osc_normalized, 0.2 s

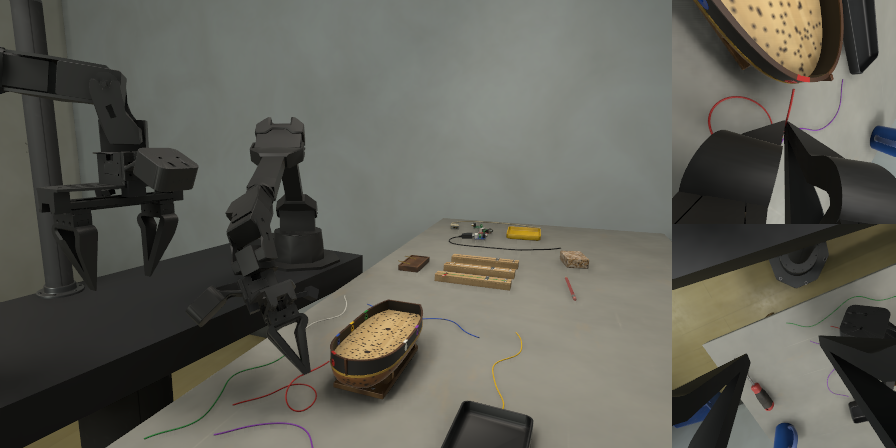R 312 -173 203, 1 -2 -100, 0 100 -2, 66. L 443 -15 56, 54 -11 -83, 63 -61 49, 1. Camera 798 -468 355, -54 82 -19, 83 55 -1

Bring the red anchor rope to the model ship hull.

[0.000, 0.000, 0.000, 0.000, 0.000, 0.000, -1.00, 0.001, 0.001, 0.020, 0.021, 0.027, -0.005, 0.98]
